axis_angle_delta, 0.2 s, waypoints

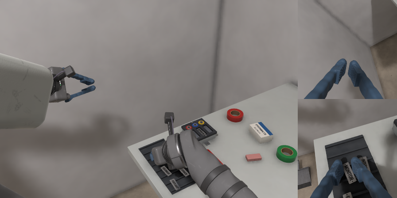R 594 90 21, 45 53 -72, 76 -65 0, 16. L 635 371 176, 87 -15 -48, -49 -45 -75, 5. Camera -6 -247 718, 70 43 -58, 49 -87 -5

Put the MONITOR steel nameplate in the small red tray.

right position: 0.0 0.0 -0.1; rotation: 0.00 0.00 1.00 11.2; gripper: 1.7
left position: 0.0 0.0 0.0; gripper: 0.7
